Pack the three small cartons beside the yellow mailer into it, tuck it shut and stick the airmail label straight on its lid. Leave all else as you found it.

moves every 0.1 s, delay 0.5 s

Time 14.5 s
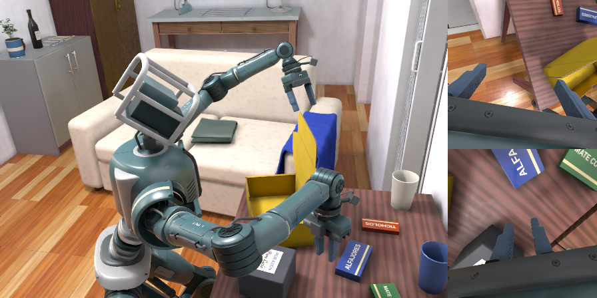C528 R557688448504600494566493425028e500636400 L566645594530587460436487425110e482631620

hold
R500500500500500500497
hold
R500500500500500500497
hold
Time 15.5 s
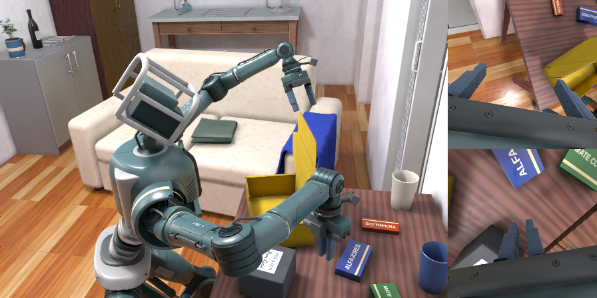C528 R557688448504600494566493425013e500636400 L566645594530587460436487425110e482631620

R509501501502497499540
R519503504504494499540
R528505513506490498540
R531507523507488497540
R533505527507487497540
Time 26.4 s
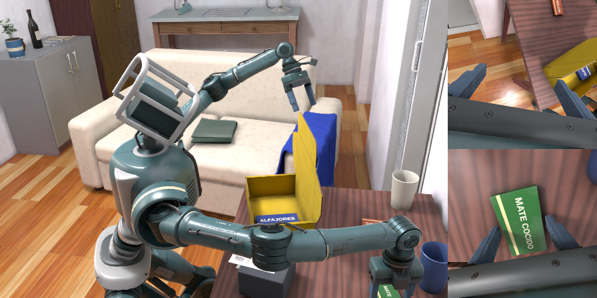C528 R592709428500600499600500501072e519649415 L566645594530587460436487425110e482631620

hold
R500500501500500500497
hold
R500500500500500500497
hold
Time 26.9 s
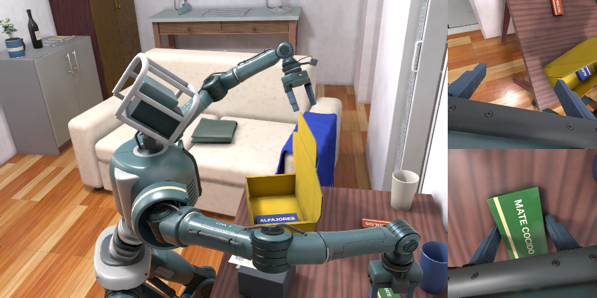C528 R592711428500600500600500501068e519650415 L566645594530587460436487425110e482631620

R500500500500500500497
hold
hold
hold
hold
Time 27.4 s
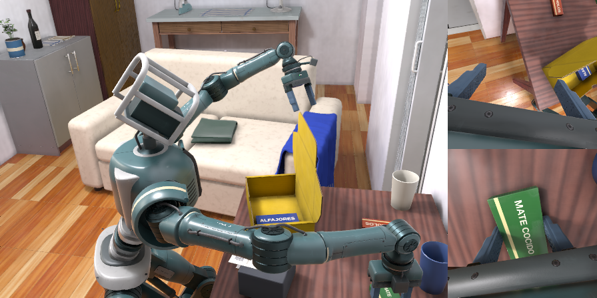C528 R592711428500600500600500501062e519650415 L566645594530587460436487425110e482631620

R496486501500497500500
R490472504500494499500
R477465509501489498500
R465467514503485498500
R457470518504482497500e467491469
R455475519505482496500e467496471
R454478520506482495500
R454479521506482495500
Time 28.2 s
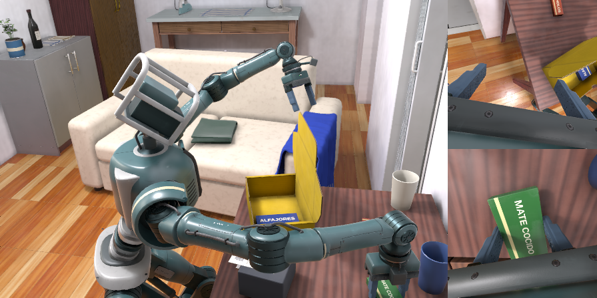C528 R589704429501600500600499508061e517648412 L566645594530587460436487425110e482631620

R454481524506483495500
R456481527506483494500
R456482530505482494500
R458484534503482494500
R464488541501482495500
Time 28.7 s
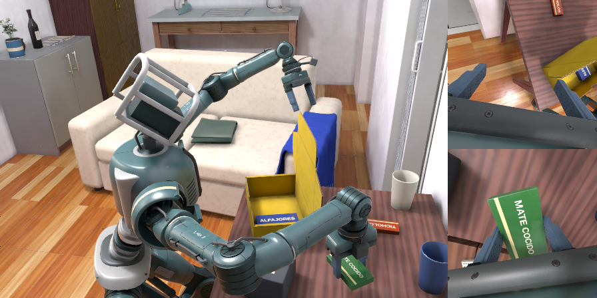C528 R566690439508599509592489539061e500645397 L566645594530587460436487425110e482631620

R471491548499482496500e512483510
R480496553497481498500e524473520
R488501554495482499500
R494505554494482501500
R495506555493482502500
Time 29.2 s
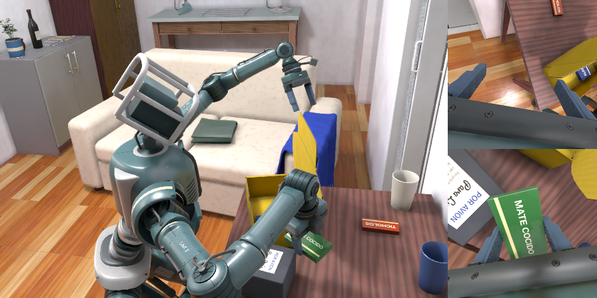C528 R543681454515597520573476564061e489649389 L566645594530587460436487425110e482631620

R496506555492482502500e538474552
R497507552492483502500e533478555
R498507553493483503500e531484559
R498507553493482503500e527490560
R498508553494482503500e522495560
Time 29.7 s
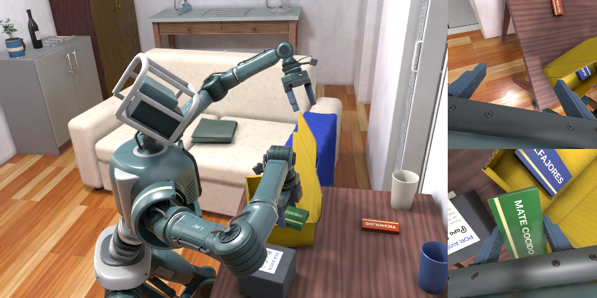C528 R535680482511598516547481586061e502637401 L566645594530587460436487425110e482631620

R499508553496482502500e518500559
R500507548498484501500e512503551
R500506538499488501500e507504539
R500503521500493500500
hold
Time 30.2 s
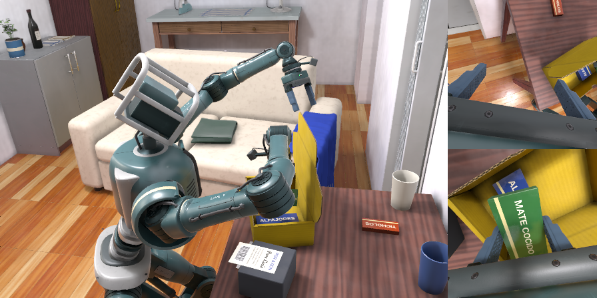C528 R534684510503600503517497599061e520627431 L566645594530587460436487425110e482631620

hold
hold
R500500500
hold
R500507500
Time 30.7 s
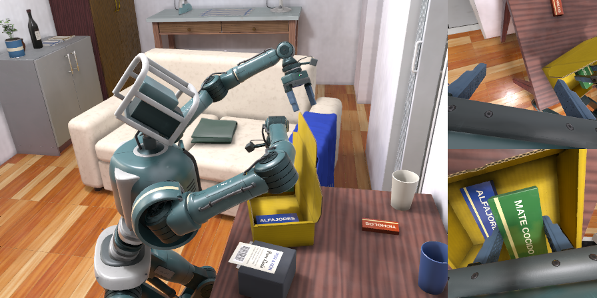C528 R533686529501600499495501600061e525627455 L566645594530587460436487425110e482631619

R501521500
R502534499
R501539500
R500537500
R499531500
R500523500
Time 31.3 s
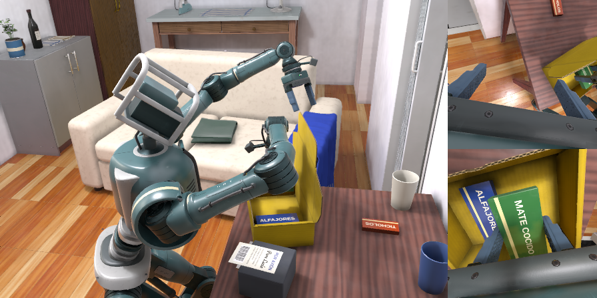C528 R533687529501600500495500600061e525628455 L566645594530587460436487425110e482631620

R500516500
R500510500500500500510e501502502
Re500499501
hold
hold
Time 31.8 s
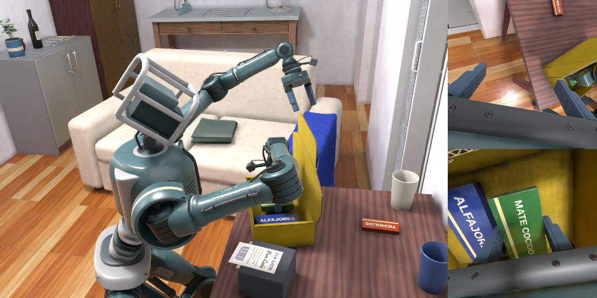C528 R534706529501600500495500600061e529636456 L566645594530587460436487425110e482631620

hold
hold
R500499500 L500499500
R500495500e500494500 L500495500e500495500
R500489500e500489500 L500489500e500489500
R500484500e500484500 L500484500e500484500
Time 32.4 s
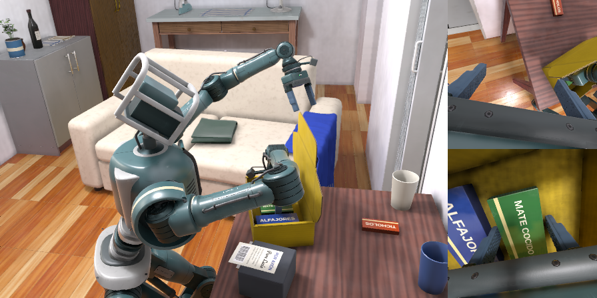C528 R534711529501600500495500600071e529638457 L566645594530587460436487425110e482631620

R500480500e500480500 L500480500e500480499
R500476500e499477500 L500476500e501477498
R500474500e499477500 L500474500e501477497
R500477500e500479500 L500477499e501479498
R500480500e500480500 L500479499e500480500
R500480500e500480500 L500480500e500480500
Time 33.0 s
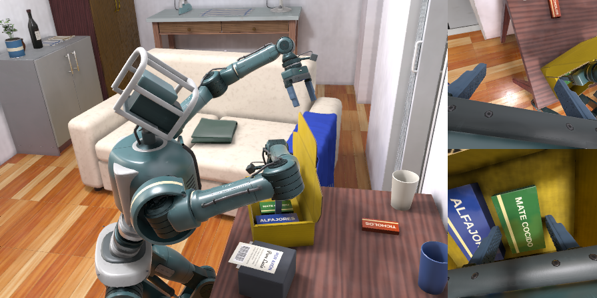C528 R534705529501600500495500600071e529634457 L566640594530586460436487425110e482627619

R500480500e500480500 L500480501e500480500
R500481500e500481500 L500481500e500481500
R500482500e500481500 L500481500e500481501
R500481500e500480500 L500480500e500480500
R499480500e500480500 L500480500e500480500
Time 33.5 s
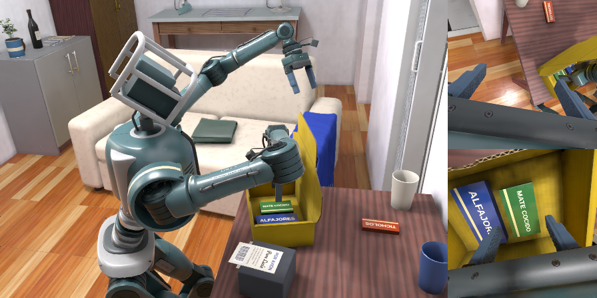C528 R534693529501600500495500600071e529622457 L566627594530587460436487425110e483615619

R499481500e500481500 L500482500e500481501
R500480500e500480500 L500481500e500480501
R500480500e500480500 L500480500e500479500
R500481500e500481500 L500481500e500480500
R500481500e500481500 L500481500e500481500
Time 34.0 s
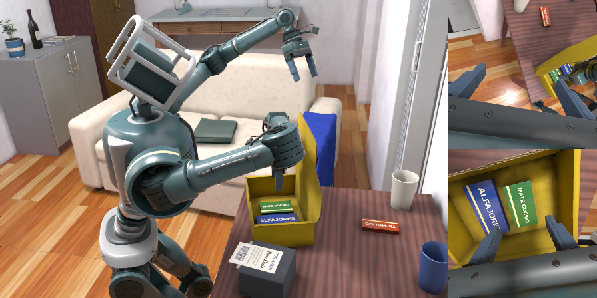C528 R534682529501600500495500600071e529611457 L566616594530587460436487425110e483604619

R500482500e500482500 L500482500e500482501
R500481500e500481500 L500480500e500481500
R500480500e500480500 L500480500e500480500
R500480500e500480500 L500480500e500480500
R500483500e501481500 L500483500e500481501
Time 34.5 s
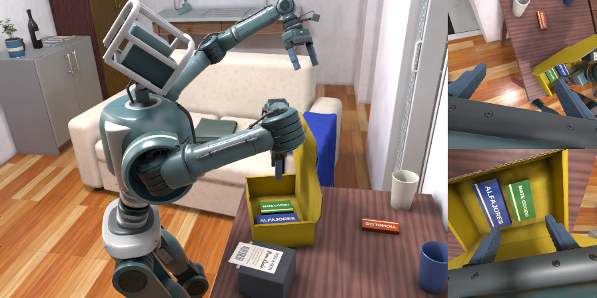C528 R534671529501600500495500600071e529601457 L566606594530587460436487425110e483594619

R500488500e501483501 L500487500e499484504
R500493500 L500493500e499490503
hold
hold
hold
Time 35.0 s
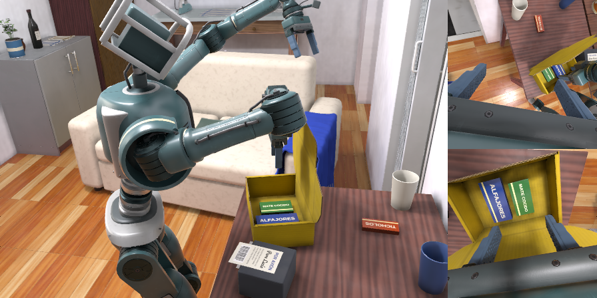C528 R534662529501600500495500600071e529590457 L566596594530587460436487425110e483583619

hold
L500499500
B499501498
B497504490
B493508478
B489513464
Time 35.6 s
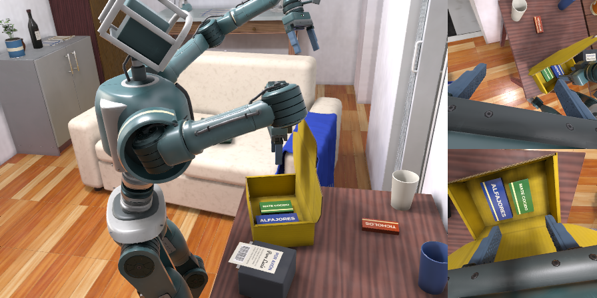C528 R534659529501600500495500600071e529586457 L566593594530587460436487425110e482579620

B486518453
B483522443
B481525435
B479527428
B478529424
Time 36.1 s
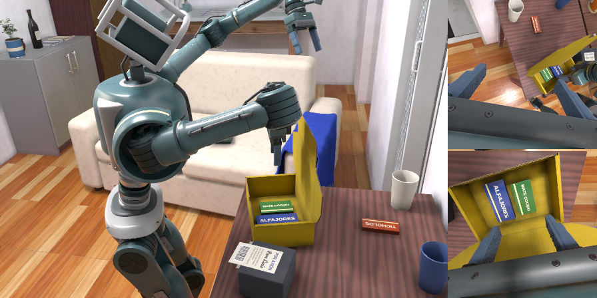C528 R532659526501600500499500600071e526586455 L567593590528587458433487427110e484579619

B477530422
B477530421
B478529424
B480527430
B481525435
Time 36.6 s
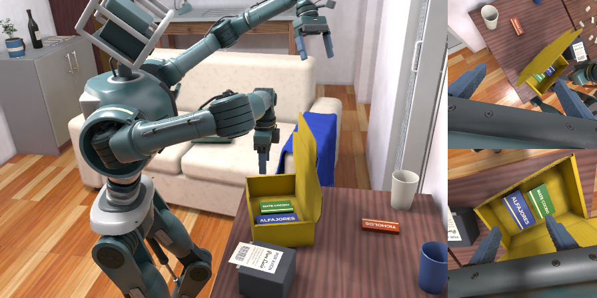C528 R521659514501600499522500598071e501586446 L570593567517587453418487445110e495579615

B483522442
B486518452
B489514463
B493509476
B497504488
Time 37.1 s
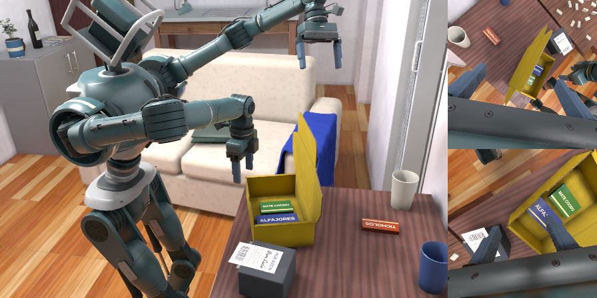C528 R505659502501600499548500588071e466586443 L567593540504587450406487470110e508579607

B500503493
B501506487
B501512475
B502517462
B503523450
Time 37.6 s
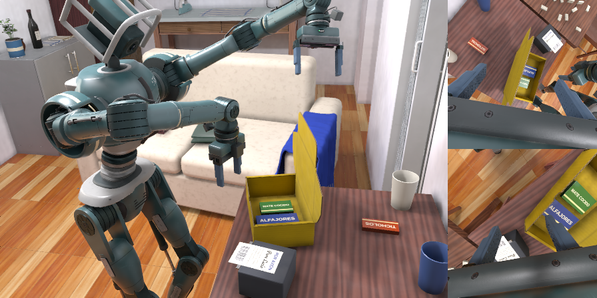C528 R495659499501600499560500580071e446586446 L562593527497587450402487484110e514579601

B505527441
B505530434
B506533427
B506534424
B507536421
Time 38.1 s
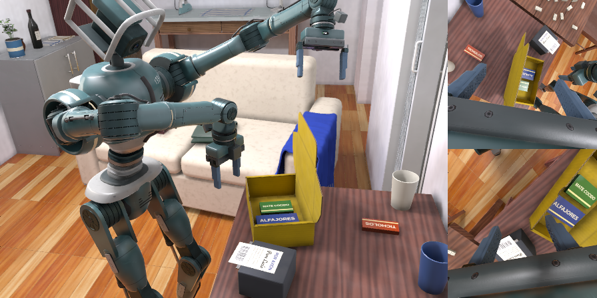C528 R494659495501600499567500574071e441586447 L563593518492586450401487493110e520579597

B507535422
B507534425
B506531431
B505528437
B504525445
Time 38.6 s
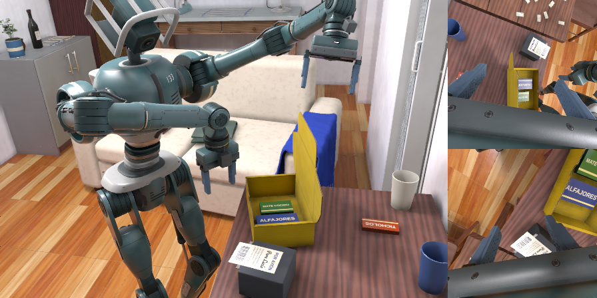C528 R488659487500600499584500554071e425586454 L560593491480587454403487518110e539579579

B503521454
B502515466
B501509478
B501504490
hold
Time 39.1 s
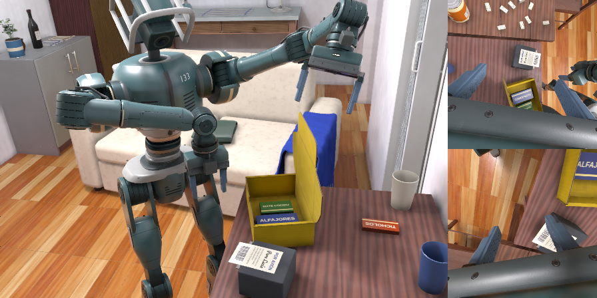C528 R480659481500600499595500530071e410586465 L551593466468587461411487543110e554579555

hold
hold
hold
L509514506499504496460
L518529513499509492460
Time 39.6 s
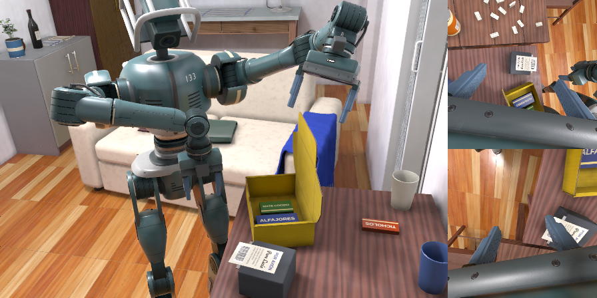C528 R477659479500600499598500521071e405586471 L546593457465587464415487551110e558579544

L525540519499513489460
L527543520499514488464
L528545521499515488500e519518523
L529546521500515488500e516516523
L529545521500515488500e514516521
L528546521501516488500e512517520
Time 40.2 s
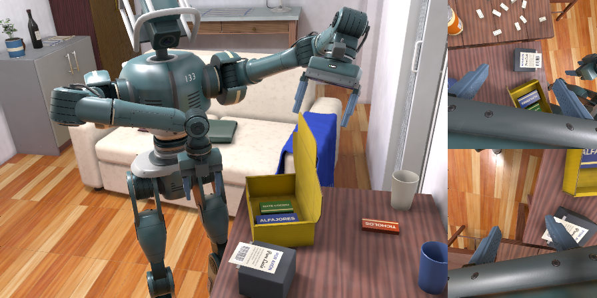C528 R477659479500600499598500521071e405586471 L550599460468588466418492556099e562582547

L528545521501516489500
L528545521502516489500
L529545521502516489500
L529545521502516489500
L529545521503516490500
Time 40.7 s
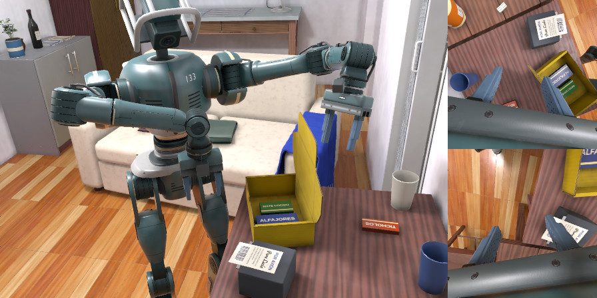C528 R477659479500600499598500521071e405586471 L565623471480594472436509577063e571592559

L528544521503516490500e504509514
L528545521504516490500
L528544521504516490500
L528545521505516491500
L529545521505516491500
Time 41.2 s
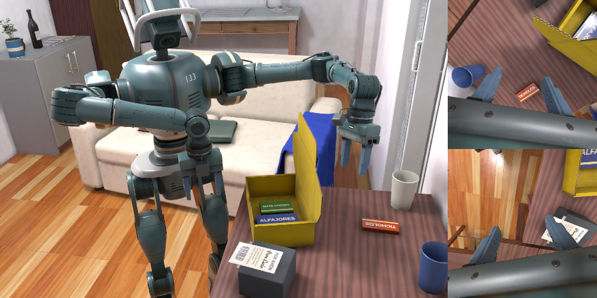C528 R477659479500600499598500521071e405586471 L580647483492598479465517592063e576601569

L528544520505516491500
L527545520506516491500
L523540515505514493500
L517532509504511495500
L509519505503507496500e499503494
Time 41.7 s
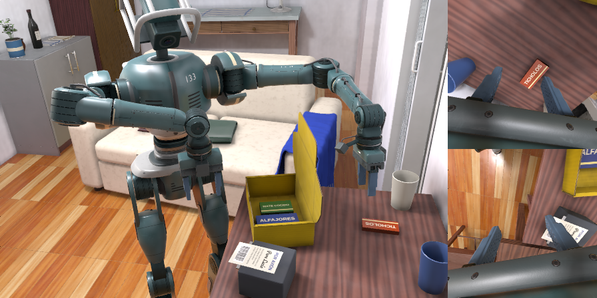C528 R477659479500600499598500521071e405586471 L595671494505599488497512599063e577607575

hold
hold
hold
L502515500500500500497
L504529499
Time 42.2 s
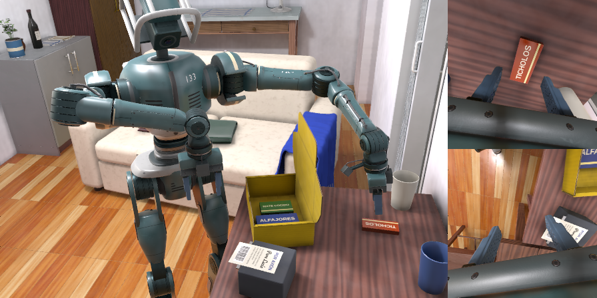C528 R477659479500600499598500521071e405586471 L608693503515599495524501597063e577614574

L505534499500500500497
L505529498
L504521499
L503515499
L501507499
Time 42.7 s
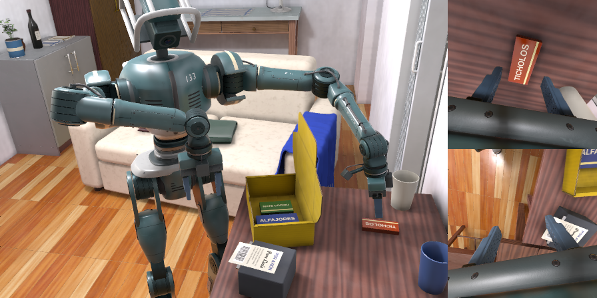C528 R477659479500600499598500521071e405586471 L609697504517598495527500596061e577615573

hold
L500499500500500500497
L500500501500500500496
L500500500
L500500500500500500497
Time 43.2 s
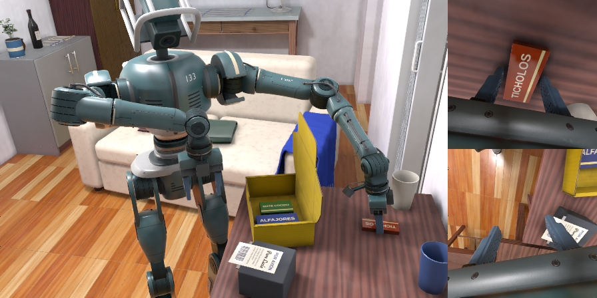C528 R477659479500600499598500521071e405586471 L611711503517598495527500596058e575622567

hold
L500500500500500500497
hold
L500500500500500500497
hold
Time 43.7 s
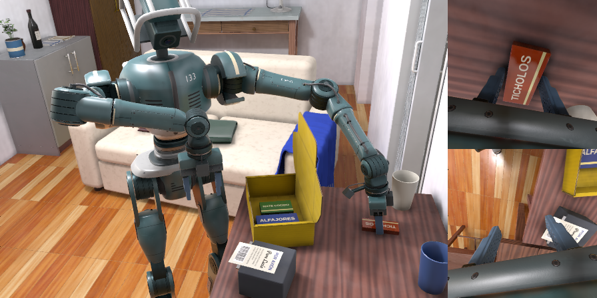C528 R477659479500600499598500521071e405586471 L611711503517598495527500596054e575622567

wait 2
L500486500
L499472499500502500500
L498460497499505500500e505479512
L495454495500507501500
L493451492500508501500
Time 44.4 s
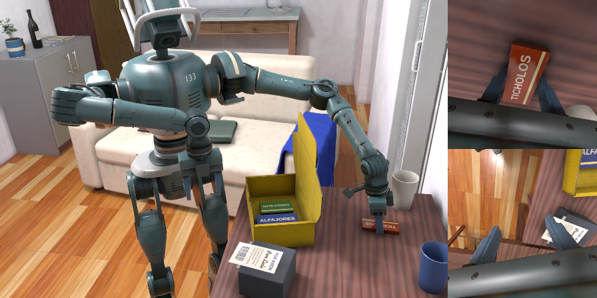C528 R477659479500600499598500521071e405586471 L611711503517598495527500596048e575622567

L491450490500508500500
L491451491500508500500
L491451490500508500500
L491450489500508500500
L490452490501508500500e498482496
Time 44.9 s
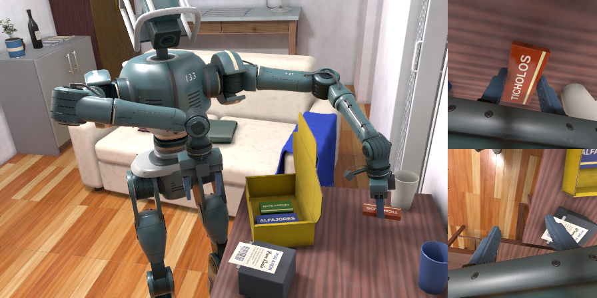C528 R477659479500600499598500521071e405586471 L609693502516598494534500594048e577614572

L490451490501509500500
L491451490500508500500
L491451490500508501500
L491453490500508500500
L493460491500507500500
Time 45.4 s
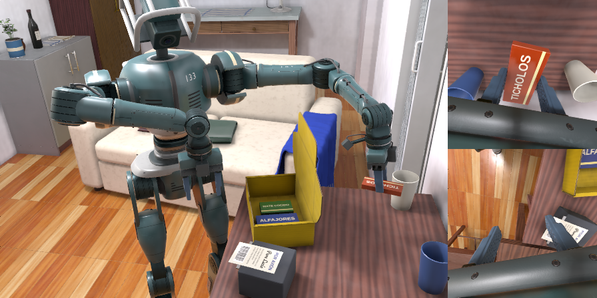C528 R477659479500600499598500521071e405586471 L605669497516598491547500588048e577607574

L494469493500505500500
L497482496500503500500
L499494499
hold
hold
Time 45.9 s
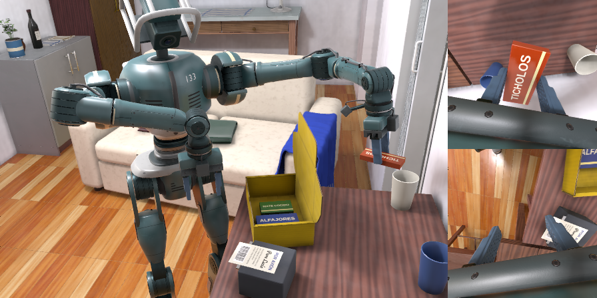C528 R477659479500600499598500521071e405586471 L600641491514598489561500579048e576598570

hold
B500498503
B501495508
B501492514
B502488520
B502485526
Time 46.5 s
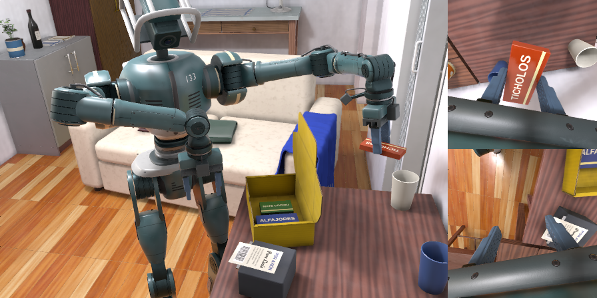C528 R477659479500600499598500521071e405586471 L599634489514598489564500577048e574595568

B503482531
B504479536
B504476541
B504473546
B505471549
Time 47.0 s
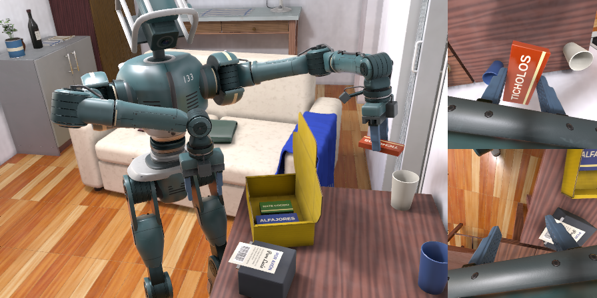C528 R478659478500600499597500526071e407586468 L599634495514598489560500580048e572595571

B506469554
B507467557
B507465560
B507463563
B507463565
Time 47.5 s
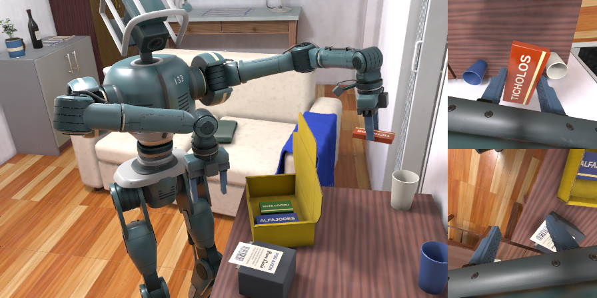C528 R482659478500600499592500540071e412586458 L599634512515598492547500588048e561595583

B507462567
B508461567
B508460568
B508460568
B507461568
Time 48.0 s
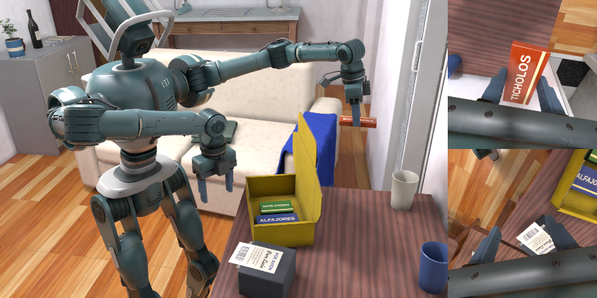C528 R487659478500600499581500559071e423586444 L594634537517598495527500596048e543595597

B507462566
B507463565
B508463564
B507464562
B506466558
